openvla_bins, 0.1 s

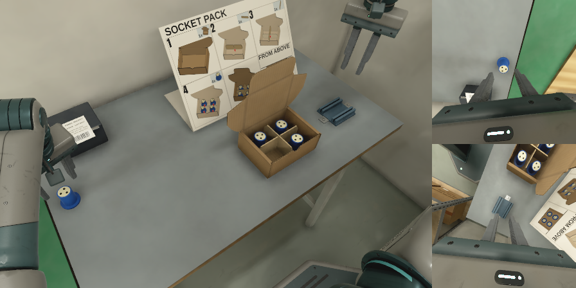R 367 -209 829, 0 63 78, -82 -45 36, 30. L -360 89 699, -20 48 85, -63 61 -49, 60. Base. Camera 694, 0 -63 -78

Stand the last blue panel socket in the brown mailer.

128 128 128 128 128 128 60 128 128 129 128 128 128 121 128 128 128
